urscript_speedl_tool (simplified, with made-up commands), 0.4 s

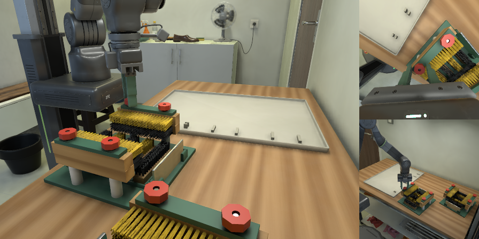R -122 181 575, 0 100 0, 38 0 -92, 38. Base. Camera 301, 0 38 92, 100 1 0

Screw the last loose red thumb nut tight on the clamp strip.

speedl(in_tool([0.001, 0.001, 0.000, -0.01, 0.00, -1.95]), a=5)
rq_move(168)
set_base([0.000, 0.000, 0.000])
